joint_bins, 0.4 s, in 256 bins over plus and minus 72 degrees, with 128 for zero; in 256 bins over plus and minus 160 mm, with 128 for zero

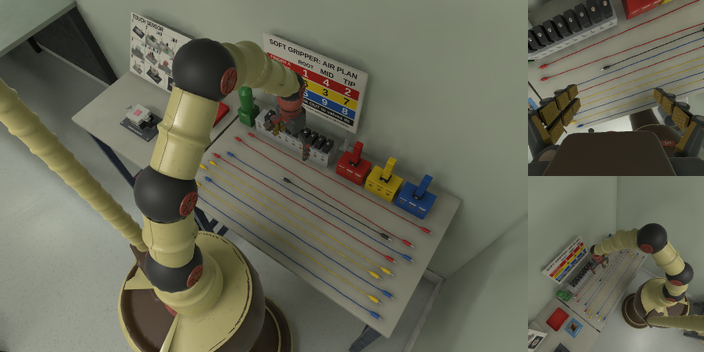R joints -24 20 21 100 0 39 24, 536 226 1135, 0 0 -100, 0 -100 0, 132. Torso joints 427. Base. Camera 109 -364 2135, 24 47 -85, 81 -57 -9

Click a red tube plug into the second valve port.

122 134 129 123 128 126 109 178 128 128 128 128
